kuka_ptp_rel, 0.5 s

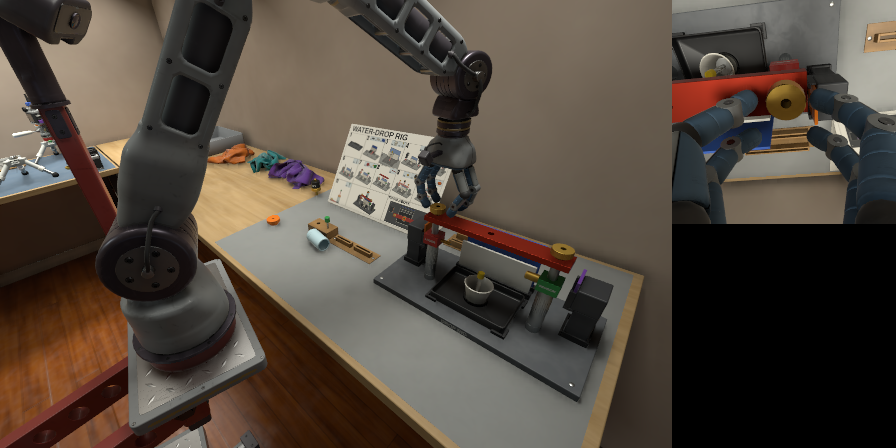R joints 10 25 99 0 56 -109, 844 -99 975, 1 0 -100, -15 99 -1, 42, tips 19 -29 147, 18 29 146, -18 28 147, -18 -29 146. Torso joints 353. Base. Camera 355 -488 1291, 42 75 -52, 85 -52 -6

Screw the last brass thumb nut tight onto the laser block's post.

PTP_REL {A1 -1.17, A2 -1.22, A3 2.03, A4 0.19, A5 -0.77, A6 -50.29}
GRIP(20.5)
SET_thumb({thumb_x 0.0, thumb_y 12.3, thumb_z 0.0})
SET_index({index_x 0.0, index_y -12.3, index_z 0.0})
SET_middle({middle_x 0.0, middle_y -12.4, middle_z 0.0})
SET_ring({ring_x 0.0, ring_y 11.0, ring_z -0.1})
